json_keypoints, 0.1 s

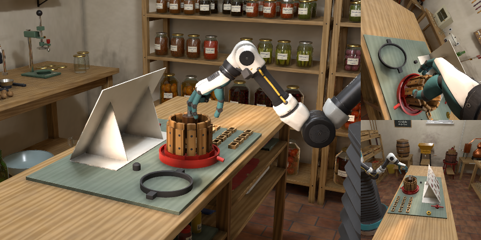R 553 -238 206, 9 -16 -98, 96 27 4, 52, tips 15 13 124, 24 80 125, 7 80 126, -10 40 66, -21 39 60. Base. Camera 473 1258 639, 10 -95 -29, -99 -11 0
{"arm": {"points": [541.9, -219.0, 324.0, 518.0, -247.6, 204.4, 587.1, -227.8, 207.5], "thumb": [14.6, 13.4, 124.3], "index": [24.1, 80.3, 125.0], "middle": [6.7, 80.4, 125.7], "ring": [-9.6, 40.0, 65.6], "little": [-21.3, 39.1, 59.7]}, "base": [0.0, 0.0, 0.000]}

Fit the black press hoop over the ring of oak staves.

{"arm": {"points": [540.1, -219.5, 324.8, 516.3, -248.0, 205.2, 585.2, -228.4, 208.3], "thumb": [14.6, 13.5, 124.3], "index": [24.1, 80.4, 125.0], "middle": [6.7, 80.4, 125.6], "ring": [-9.6, 40.1, 65.3], "little": [-20.7, 38.9, 59.3]}, "base": [3.5, 1.1, 0.011]}
